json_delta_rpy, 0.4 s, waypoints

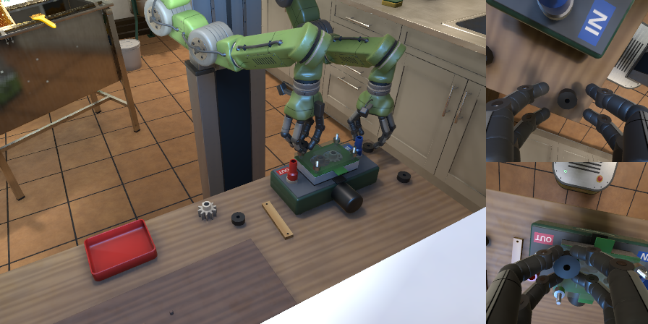R 453 -53 996, 0 0 -100, -21 98 0, 7, tips 19 -11 146, 18 12 145, -18 12 146, -18 -12 145. L 432 196 919, 0 0 -100, -91 -41 0, 44, tips 18 30 147, 18 -30 147, -18 -30 147, -18 30 147. Base. Camera 1087 -517 1548, -71 34 -61, 45 89 -3

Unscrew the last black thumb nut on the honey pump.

{"right": {"position": {"x": -0.2, "y": -0.2, "z": 0.5}, "rotation": {"roll": 0.1, "pitch": 0.6, "yaw": 50.0}, "grip": 0.00, "thumb": {"thumb_x": -0.8, "thumb_y": 7.0, "thumb_z": -2.9}, "index": {"index_x": 0.0, "index_y": -9.8, "index_z": -3.9}, "middle": {"middle_x": 0.0, "middle_y": -9.2, "middle_z": -3.7}, "ring": {"ring_x": 0.0, "ring_y": 10.9, "ring_z": -4.0}}, "left": {"position": {"x": -0.1, "y": 0.2, "z": 0.0}, "thumb": {"thumb_x": 0.0, "thumb_y": 0.1, "thumb_z": 0.0}, "index": {"index_x": 0.0, "index_y": -0.1, "index_z": -0.1}, "middle": {"middle_x": 0.0, "middle_y": -0.2, "middle_z": 0.0}, "ring": {"ring_x": 0.0, "ring_y": 0.1, "ring_z": 0.6}}, "base": {"forward": 0.0, "left": -0.1, "turn_left": 0.0}}
